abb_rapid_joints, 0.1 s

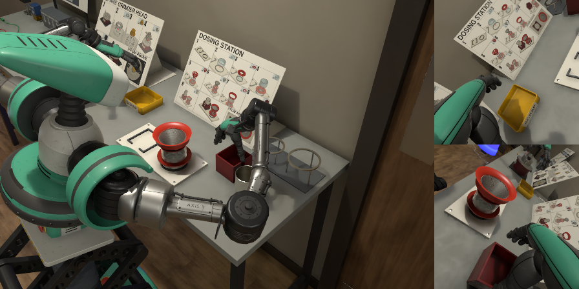R joints 90 51 -68 100 111 -77 -47, 497 -116 106, -1 0 -100, -7 100 0, 96, tips 15 -10 124, 21 104 125, 4 104 126, -13 105 122, -28 103 103. L joints 93 114 -67 121 111 -64 -16, 402 421 163, 1 -1 -100, -92 40 -1, 96, tips 15 30 113, 21 -123 113, 4 -124 114, -12 -124 111, -29 -119 91. Torso joints 161. Base. Camera -152 -876 957, 48 60 -64, 78 -62 0
T_ROB_R: MoveAbsJ [90.2,51.2,-68.2,99.8,111.0,-77.4,-47.5], vmax, fine, tool0;
T_ROB_R: g_MoveTo 96.0;
T_ROB_R: Set_thumb [15.2,-10.4,123.6];
T_ROB_R: Set_index [20.9,104.3,124.7];
T_ROB_R: Set_middle [4.3,103.8,125.7];
T_ROB_R: Set_ring [-12.8,105.1,122.0];
T_ROB_R: Set_little [-28.3,102.6,103.3];
T_ROB_L: MoveAbsJ [93.4,113.5,-66.9,120.9,110.6,-63.5,-15.9], vmax, fine, tool0;
T_ROB_L: g_MoveTo 96.0;
T_ROB_L: Set_thumb [15.2,29.7,112.9];
T_ROB_L: Set_index [20.9,-122.8,112.8];
T_ROB_L: Set_middle [3.9,-123.7,113.8];
T_ROB_L: Set_ring [-12.4,-124.2,110.6];
T_ROB_L: Set_little [-28.7,-118.7,90.7];
Set_torso [161.0];
Set_base [0.0,0.0,0.0];

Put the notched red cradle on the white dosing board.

T_ROB_R: MoveAbsJ [90.2,51.3,-68.8,99.9,110.9,-76.8,-47.6], vmax, fine, tool0;
T_ROB_R: Set_thumb [15.2,-10.5,123.8];
T_ROB_R: Set_index [20.8,103.6,124.9];
T_ROB_R: Set_middle [4.3,104.0,125.7];
T_ROB_R: Set_ring [-12.7,104.4,121.6];
T_ROB_R: Set_little [-27.7,102.3,103.3];
T_ROB_L: Set_thumb [14.9,30.4,112.3];
T_ROB_L: Set_middle [4.1,-123.8,113.6];
T_ROB_L: Set_ring [-13.1,-124.2,110.4];
T_ROB_L: Set_little [-29.1,-120.3,89.7];
